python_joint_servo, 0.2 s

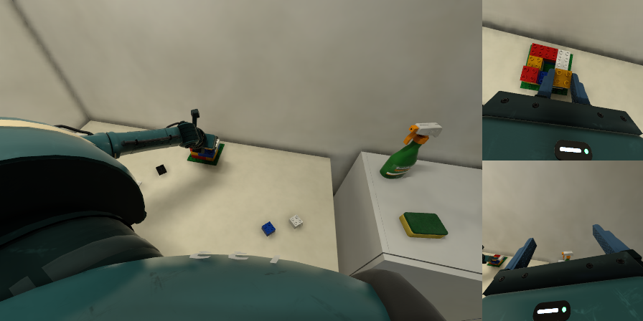R joints 49 63 -4 132 -113 61 11, 456 -237 1380, 89 45 -7, 45 -84 30, 110. L joints 26 61 -49 84 28 -40 -121, 531 477 835, 62 22 -75, 34 -94 0, 30. Torso joints 474. Base. Head 33 48. Camera 95 43 1400, 56 37 -74, 55 -84 0
right.servo_j([0.853, 1.100, -0.067, 2.307, -1.966, 1.059, 0.197])
right.gripper.move(0.110)
left.servo_j([0.449, 1.071, -0.864, 1.463, 0.483, -0.694, -2.103])
left.gripper.move(0.030)
torso.move(0.474)
base.move(0.000, 0.000, 0.000)
head.move(0.577, 0.836)

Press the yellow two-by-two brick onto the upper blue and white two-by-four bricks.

left.servo_j([0.447, 1.066, -0.865, 1.456, 0.479, -0.690, -2.102])
left.gripper.move(0.001)
head.move(0.578, 0.836)
